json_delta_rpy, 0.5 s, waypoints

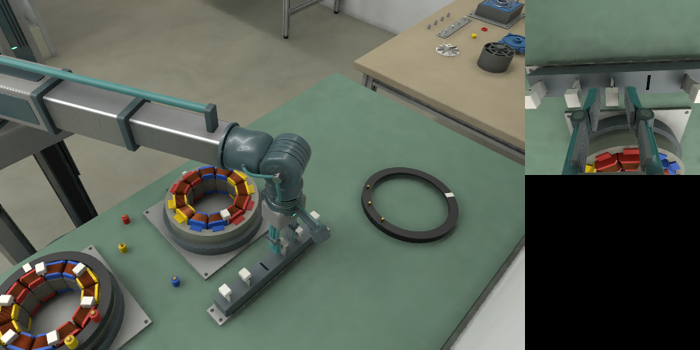R 750 327 80, 0 0 -100, 0 -100 0, 29. Base. Camera 1066 -15 767, -51 47 -73, 69 73 -1

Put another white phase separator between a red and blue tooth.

{"arm": {"position": {"x": 0.0, "y": 0.0, "z": -0.1}, "rotation": {"roll": 0.2, "pitch": -0.5, "yaw": 0.0}, "grip": 0.01}, "base": {"forward": 0.0, "left": 0.2, "turn_left": 0.0}}
